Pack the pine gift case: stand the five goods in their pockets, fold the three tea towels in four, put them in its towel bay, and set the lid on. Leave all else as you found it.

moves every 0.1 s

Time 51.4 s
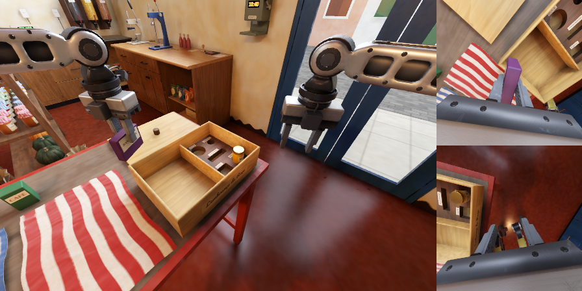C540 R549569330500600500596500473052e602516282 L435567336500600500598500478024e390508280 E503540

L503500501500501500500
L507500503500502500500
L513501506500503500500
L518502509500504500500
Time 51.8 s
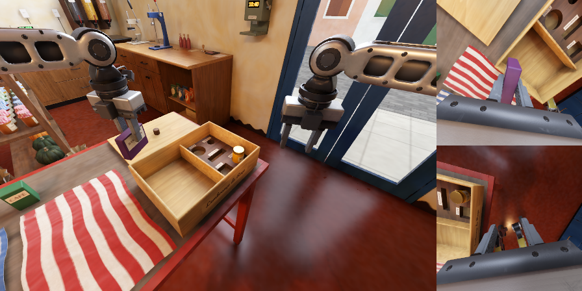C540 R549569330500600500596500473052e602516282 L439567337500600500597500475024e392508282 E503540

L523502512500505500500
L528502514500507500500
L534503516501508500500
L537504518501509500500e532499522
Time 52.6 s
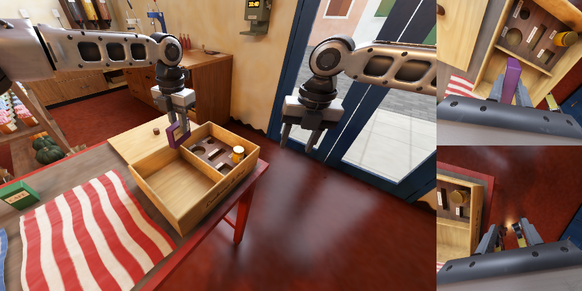C540 R549569330500600500596500473052e602516282 L468570352500600500588500453024e418509300 E503540

L538504519500509500500
L538504519500509500500
L537505518501509499500e545508509
L534506517501508499500
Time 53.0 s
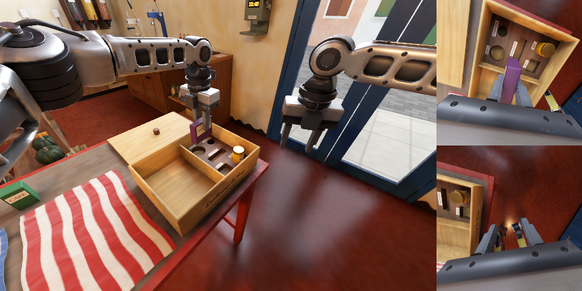C540 R549569330500600500596500473052e602516282 L486573361500600500580500440024e437514305 E503540

L529509515501507500500
L524514512501506500500
L518517509501504500500
R500500499 L513519506500503500500
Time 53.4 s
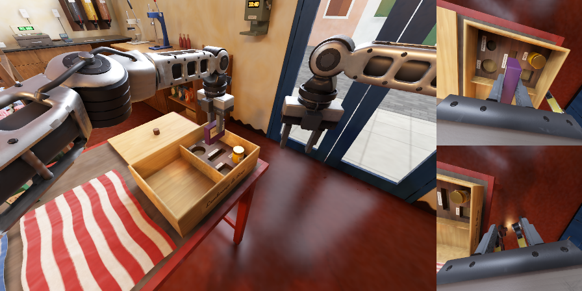C540 R549569330500600500596500473052e602516282 L496580365500600501575500434024e453521306 E503540

L507521504
L503522502
L500522501
L500521500
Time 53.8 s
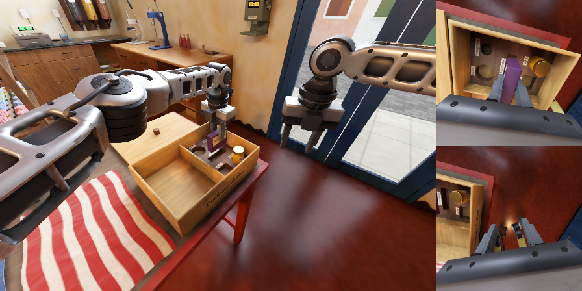C540 R549569329500600500596500473052e602516281 L497590366500600500574500433024e458528305 E503540

L500518500
L500515500
L500512500
L500509500
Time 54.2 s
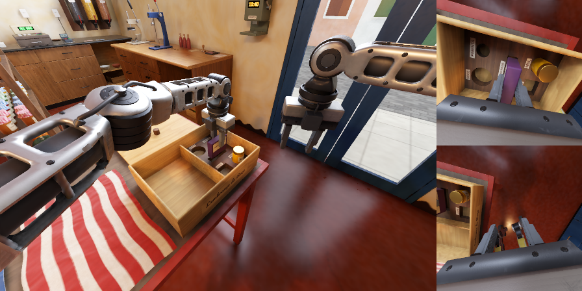C540 R549569329500600500596500473052e602516281 L497596366500600500574500433024e459532305 E503540

L500506500
L500504500
hold
hold
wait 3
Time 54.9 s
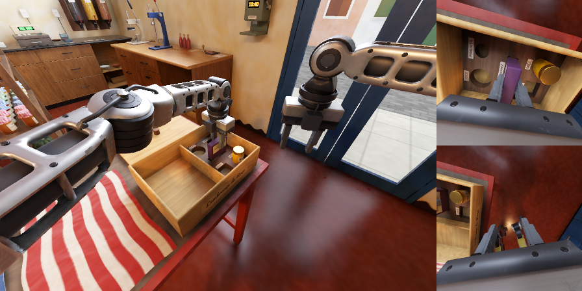C540 R549569329500600500596500473052e602516281 L497598366500600500574500433024e459533305 E503540

L500499499
hold
L500499500
hold
hold
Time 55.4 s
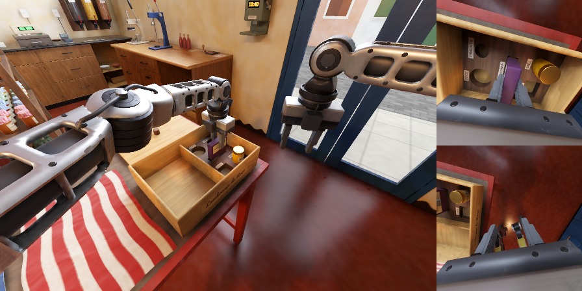C540 R549569329500600500596500473052e602516281 L497598366500600500574500433024e459533305 E503540

hold
L500500500
L500502500500501500500
L500503499
L500504499
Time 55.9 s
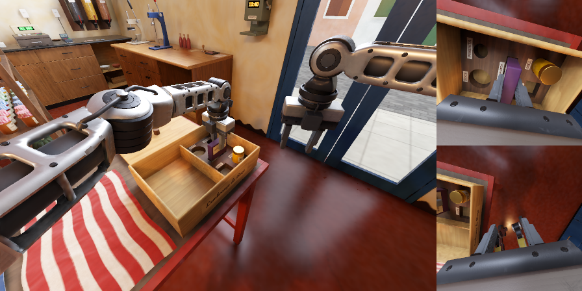C540 R549569329500600500596500473052e602516281 L497599366500600500573500432024e459533305 E503540

L499505500
L499507500
L500507500
L501507500
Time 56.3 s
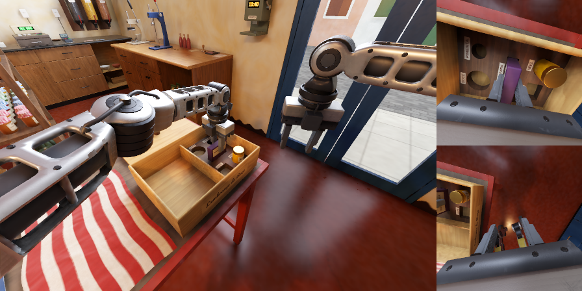C540 R549569329500600500596500473052e602516281 L497602366500600500573500432024e459535305 E503540

L501507500
L500506500
L500505500
L500504500
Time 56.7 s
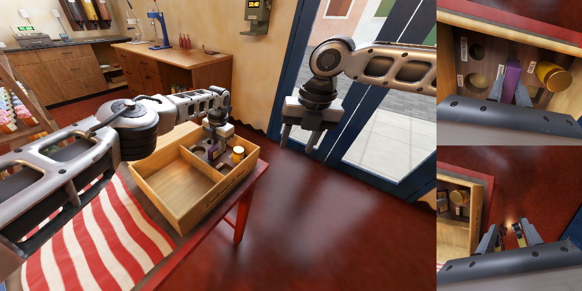C540 R549569329500600500596500473052e602516281 L497605366500600500573500432024e461537305 E503540

hold
L500500500
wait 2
L500500500500500500512
hold
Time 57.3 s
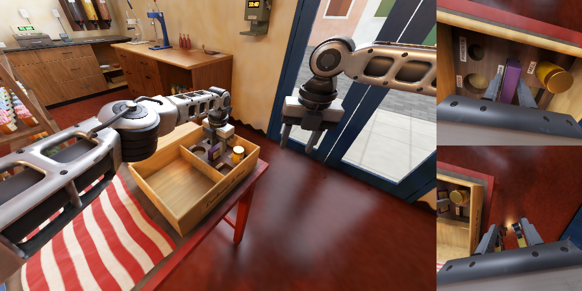C540 R549569330500600500596500473052e602516281 L497605366500600500573500432036e461537305 E503540

hold
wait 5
L499499500
L499496500
L500492500
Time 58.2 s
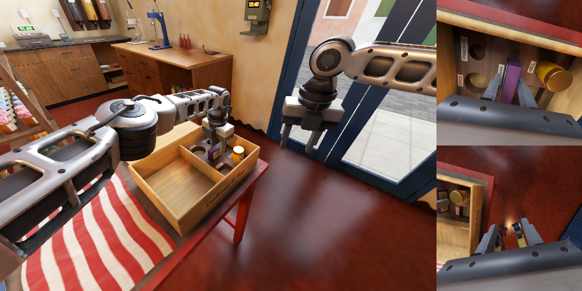C540 R549569329500600500596500473052e602516281 L497604366500600500573500432036e460537305 E503540

L500488499
L500484498e493486503
L499479498e491482503
L499475498
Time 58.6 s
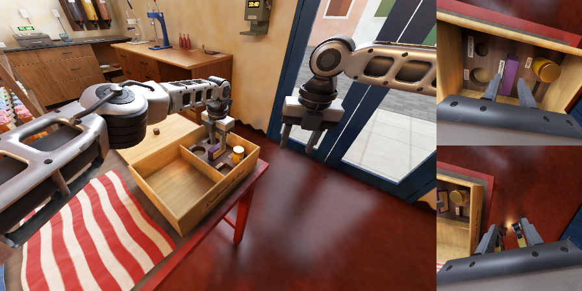C540 R549569329500600500596500473052e602516281 L497596365500600501574500432036e457531306 E503540

L498472497
L494473496500498500500
L488476494501496500500
L481480492501494500500
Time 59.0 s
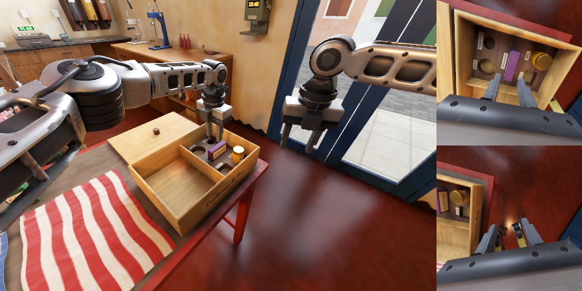C540 R549569330500600500596500473052e602516281 L493585363500600502576501435036e449523306 E503540

L476484489501492500500e463479498
L469489487502490500503e458480496
L463494485502488500500e452483491
L458497483502487499504e450486488
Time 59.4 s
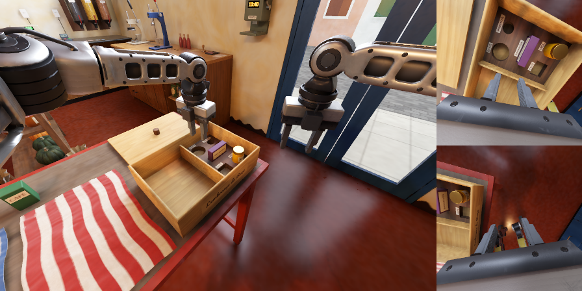C540 R549569329500600500596500473052e602516281 L479581357500600505586503449036e431515305 E503540

L456497482502486499500
L455497481503485500505
L455498481503485500500
L455498482503486500500e459493477
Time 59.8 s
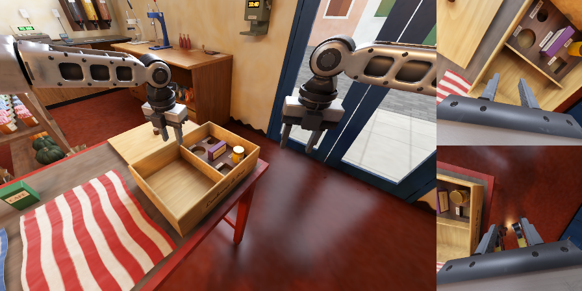C540 R549569330500600500596500473052e602516282 L459579349499599510595504469041e410511297 E503540

L455499482502486500500e462494475
L455498482502485499503e463499473
L455498482503485499500e464501470
L455498482503485500500
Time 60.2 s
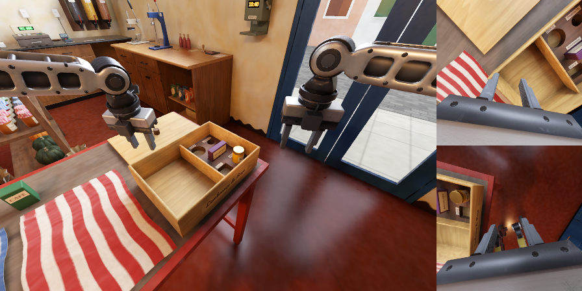C540 R549570329500600500596500473052e602516281 L441579342498599514599504489044e393509284 E503540

L455498482502485500500
L455498482502485500503
L455498482503486500500
L454498482503486500500
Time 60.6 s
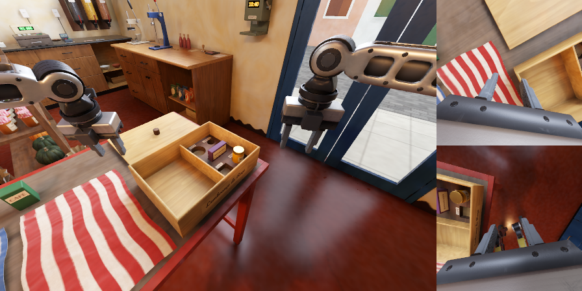C540 R549569330500600500596500473052e602516281 L419578333495598518599503514047e379514269 E503540

L454498482503485500500
L455498481503485500500
L455499481502485500500
L455499480502485500504
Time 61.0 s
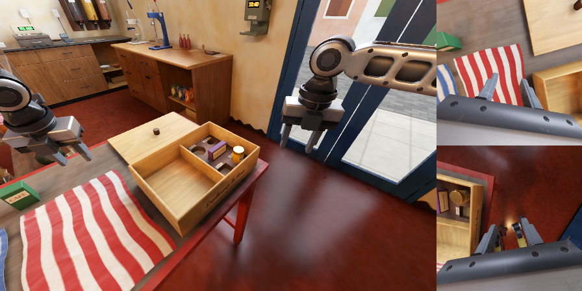C540 R549569330500600500596500473052e602516282 L399577325491597520593501536048e371523252 E503540

L456500479503486501500
L457501477503486502500
L457502476502486502500
L457503475502487502500
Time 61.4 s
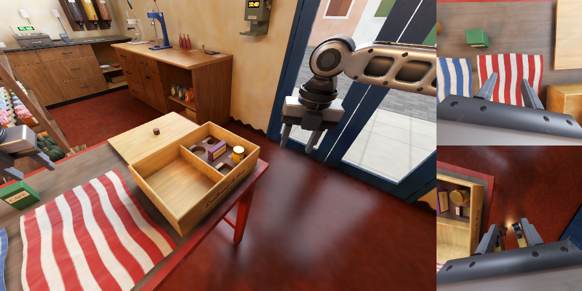C540 R549569330500600500596500473052e602516281 L380577314485596522583501555051e368534236 E503540

L458503474502487503500
L459504473502487503504e505524471
L459504473502487503500
L459504473502487503503
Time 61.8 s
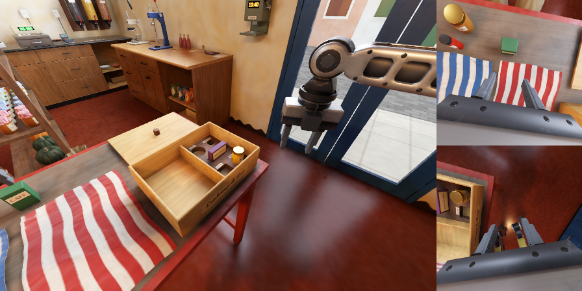C540 R549570330500600500596500473052e602517282 L362580302477595522571501570056e370545222 E503540

L458504472502487503500
L458504472502487502500
L459504473502486502500e507512482
L460504474502487503503e507511486
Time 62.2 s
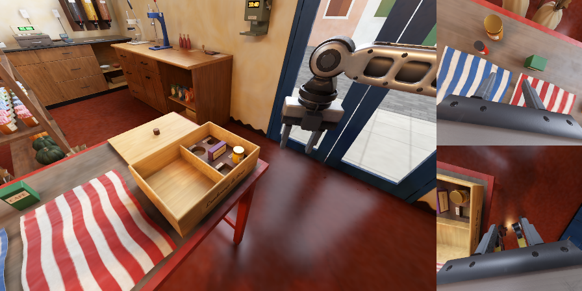C540 R549569329500600500596500473052e602516282 L344581290470593519555501583059e373550213 E503540

L461505475502488503500e506508488
L464507478502489503500e505505490
L469511482501491502500e503503494
L474512488501493502500e502503497
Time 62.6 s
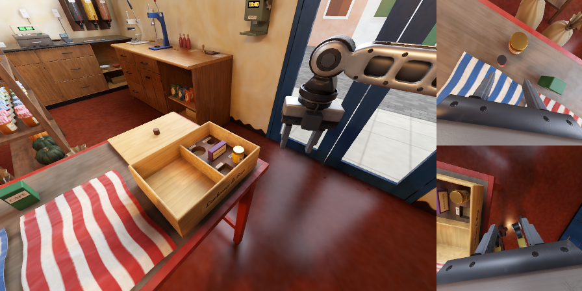C540 R549569330500600500596500473052e602516281 L329585281464592516542500591059e375552208 E503540

L480513492501495501500
L486513496500497501500
L491512499
L494509501
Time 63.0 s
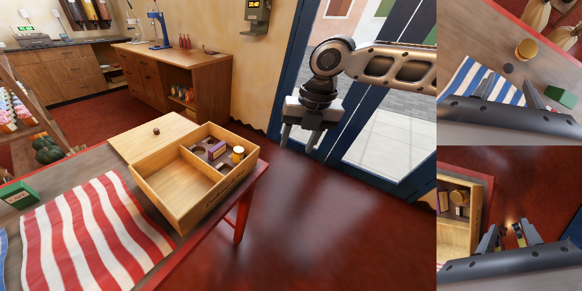C540 R549569330500600500596500473052e602516281 L323590280462591515538501592059e376553208 E503540

L497507501
L499504501501500500500
hold
hold
hold
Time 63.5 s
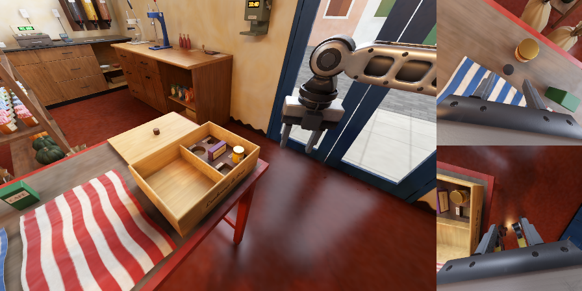C540 R549569330500600500596500473052e602516281 L322591280462591516538500592059e376553208 E503540

L499502500
L497505500500500500497
L495510501
L494513501500500500497
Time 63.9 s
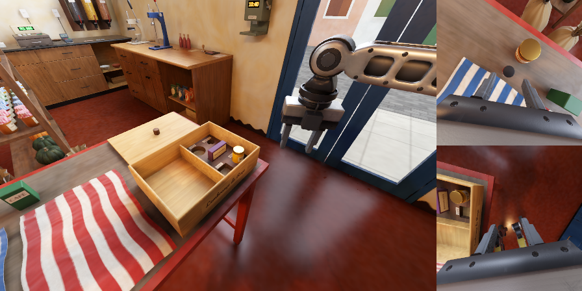C540 R549569330500600500596500473052e602516281 L321595280462591516538500592053e376553208 E503540

L492516501
L491518501e499502505
L492519502e499504506
L493518503e499503506
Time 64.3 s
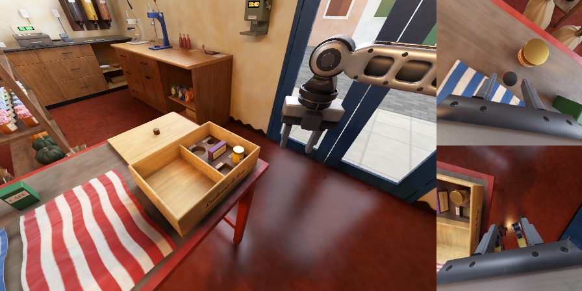C540 R549569329500600500596500473052e602516282 L317603281462591516538500592053e375554210 E503540

L494515502
L495511502
L497508501
L498505501
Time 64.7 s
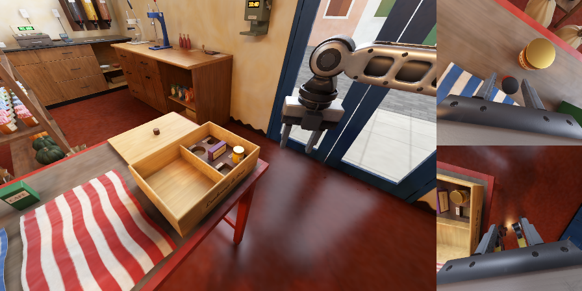C540 R549569330500600500596500473052e602516281 L315607282462591516538500592053e375554212 E503540

hold
hold
L500500500
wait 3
L500500500500500500497
hold
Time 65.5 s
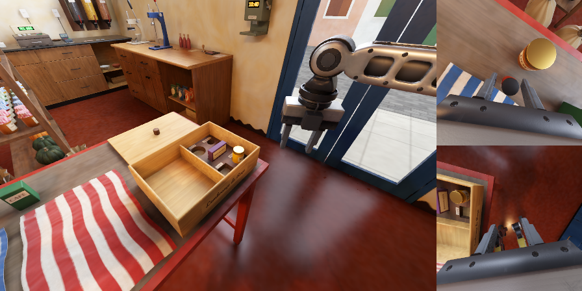C540 R549569330500600500596500473052e602516281 L315608282462591516538500592050e375554212 E503540

L500500500500500500497
hold
L500500500500500500497
hold
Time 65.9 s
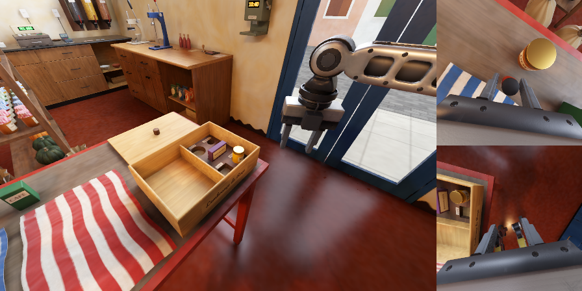C540 R549569330500600500596500473052e602516281 L315608282462591516538500592044e375554212 E503540

L500500500500500500497
hold
L500500500500500500497
hold
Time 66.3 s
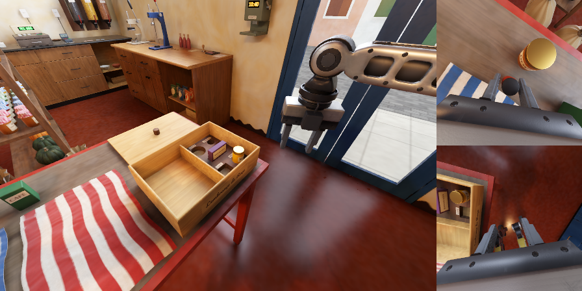C540 R549569330500600500596500473052e602516281 L315608282462591516538500592038e375554212 E503540

L500500500500500500497
hold
L500500500500500500497
hold
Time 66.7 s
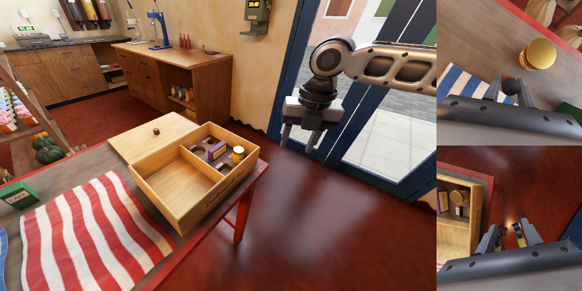C540 R549569330500600500596500473052e602516282 L315608282462591516538500592032e375554212 E503540

L500500500500500500497
hold
L500500500500500500497
hold
L500500500500500500497
L500500500500500500497
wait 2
L500497500500500500497
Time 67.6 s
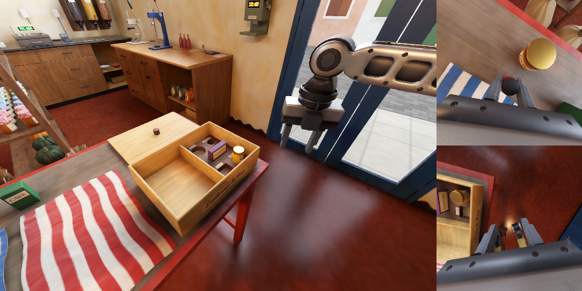C540 R549569330500600500596500473052e602516281 L315608282462591516538500592029e375554212 E503540

L500494500
L501490500
L501485499
L501480499
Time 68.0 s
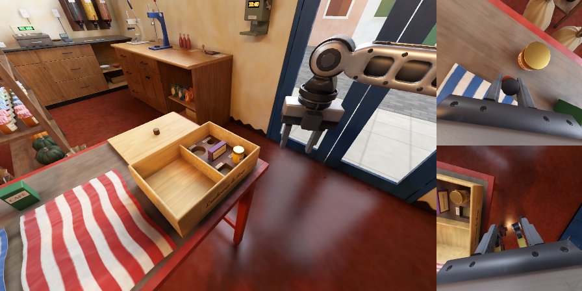C540 R549569330500600500596500473052e602516281 L315602281462591516538500592029e375553212 E503540

L502476500
L505474503500501500500e499498501
L509474506500502500500e499500503
L514477511500504500500
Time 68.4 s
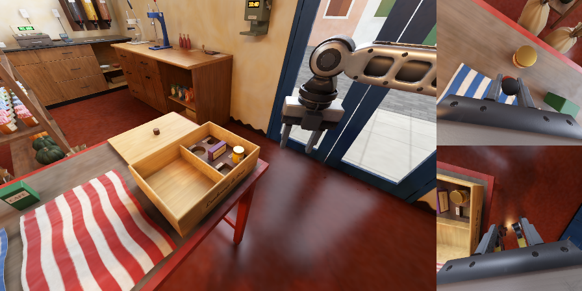C540 R549569330500600500596500473052e602516282 L318591283463591517540500591029e374552212 E503540

L519481517499505500500
L525485522499507500500
L530487527500509500500
L534490531500510500500
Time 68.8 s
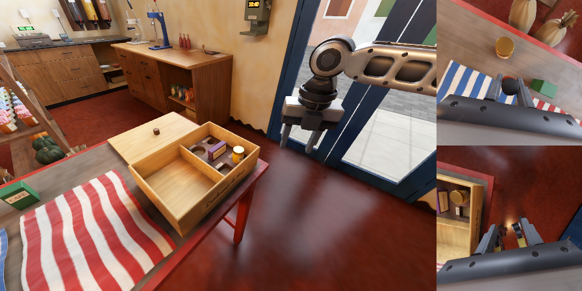C540 R549569330500600500596500473052e602516282 L330585294465591520551500586029e372549215 E503540

L536492533500510499500
L537493533500511499500e495493517
L537493533500511500500
L537493534500511500500
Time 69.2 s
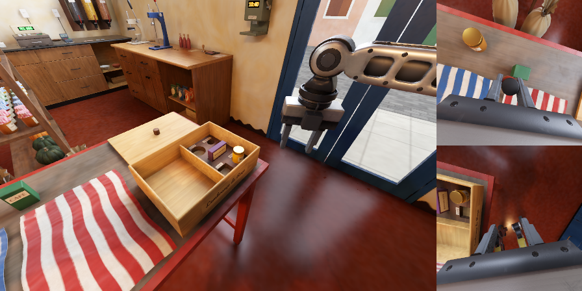C540 R549569330500600500596500473052e602516282 L344582306468591525563501578029e370545222 E503540

L538493534500511499500
L538493534500511499500
L537492533500511500500
L537492533500511500500
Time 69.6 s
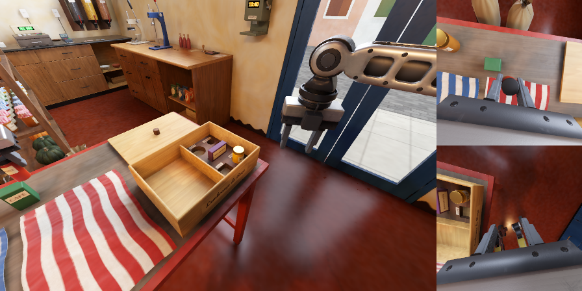C540 R549569329500600500596500473052e602516281 L363579323473592530576501565029e368536234 E503540

L538493533500511499500
L538493534500511499500
L537493533500511500500
L538493532500511500500
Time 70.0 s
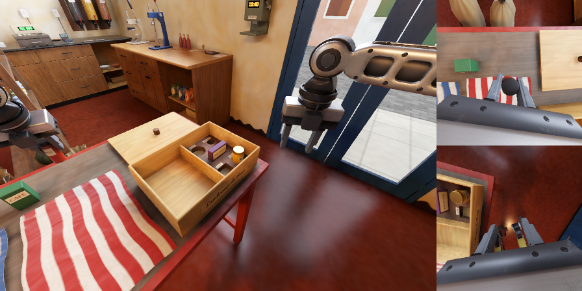C540 R549569329500600500596500473052e602516281 L379576338479592533586501551029e370526248 E503540

L539493530500511499500
L541495528501511499500
L542496526501511500500
L544497524500510500500
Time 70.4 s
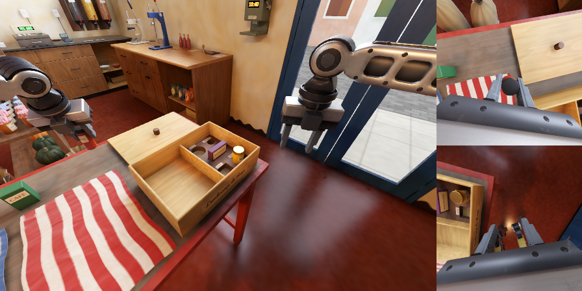C540 R549569330500600500596500473052e602516282 L395574349485592536592500539029e375519263 E503540

L545499522500510500500e518486529
L546499520501510500500
L546499519501510500500
L547500518501510500500
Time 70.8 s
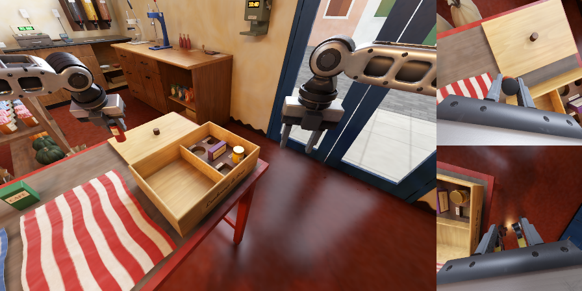C540 R549569330500600500596500473052e602516282 L418574359491592539597500522029e384514276 E503540

L547500519501510500500
L547500519501510500500e527494527
L547500518501509500500e528495525
L547500518501509500500e530497524
